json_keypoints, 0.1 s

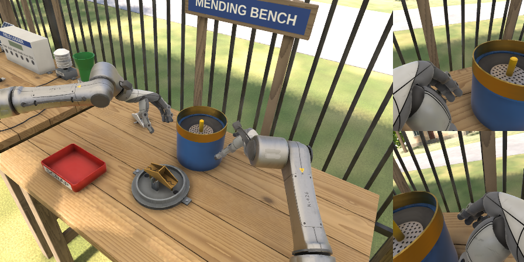R 773 -207 95, 17 70 -69, 97 -25 -1, 104, tips 9 -10 133, 25 112 135, 6 113 135, -11 113 131. L 765 32 107, -13 -51 -85, -97 22 1, 67, tips 12 -10 134, 25 -93 136, 6 -93 136, -11 -94 131. Base. Camera 107 -357 640, 75 29 -59, 40 -92 5
{"right": {"points": [752.6, -291.1, 177.6, 713.5, -191.4, 95.4, 833.2, -222.6, 93.7], "thumb": [8.8, -9.8, 133.1], "index": [25.1, 112.5, 134.8], "middle": [6.3, 112.7, 134.9], "ring": [-11.4, 113.1, 131.3]}, "left": {"points": [779.9, 93.5, 208.8, 722.4, 42.2, 107.1, 807.0, 22.7, 106.2], "thumb": [12.0, -10.1, 133.8], "index": [24.6, -93.0, 135.5], "middle": [6.4, -93.2, 135.6], "ring": [-11.3, -93.7, 131.3]}, "base": [0.0, 0.0, 0.000]}

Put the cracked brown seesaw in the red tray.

{"right": {"points": [752.9, -291.0, 177.4, 713.8, -191.3, 95.2, 833.5, -222.6, 93.4], "thumb": [9.1, -9.2, 133.4], "index": [25.1, 112.7, 134.8], "middle": [6.5, 112.7, 135.4], "ring": [-11.4, 113.0, 131.4]}, "left": {"points": [728.5, 73.9, 221.0, 675.6, 29.8, 114.5, 755.5, 11.9, 113.8], "thumb": [12.4, -12.2, 133.8], "index": [24.6, -90.2, 135.5], "middle": [6.4, -91.6, 135.5], "ring": [-11.3, -89.6, 131.3]}, "base": [0.2, 0.0, 0.000]}
